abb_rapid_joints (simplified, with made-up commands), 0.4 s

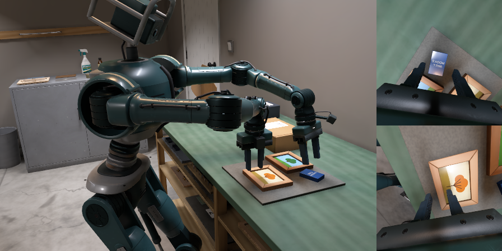R joints 90 5 -102 88 90 -78 -39, 416 56 71, 1 0 -100, 85 53 1, 34. L joints 90 24 -102 68 92 -67 11, 604 121 82, 18 -12 -98, -56 -83 0, 63. Torso joints 409. Base. Camera 488 -1003 560, -26 92 -30, 97 26 -5
T_ROB_R: MoveAbsJ [90.1,4.5,-101.9,87.9,90.2,-78.0,-38.7], v10, fine, tool0;
T_ROB_R: g_MoveTo 34.2;
T_ROB_L: MoveAbsJ [90.2,23.9,-102.0,68.3,92.5,-66.8,10.5], v10, fine, tool0;
T_ROB_L: g_MoveTo 63.0;
Set_torso [409.2];
Set_base [0.0,0.0,0.0];

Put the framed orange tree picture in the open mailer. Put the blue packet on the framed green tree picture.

T_ROB_R: MoveAbsJ [86.7,3.3,-105.0,85.8,87.3,-74.5,-38.7], v100, fine, tool0;
T_ROB_L: MoveAbsJ [86.5,22.9,-102.6,65.8,90.8,-63.7,9.5], v80, fine, tool0;
Set_torso [413.6];
Set_base [-0.1,0.1,0.0];
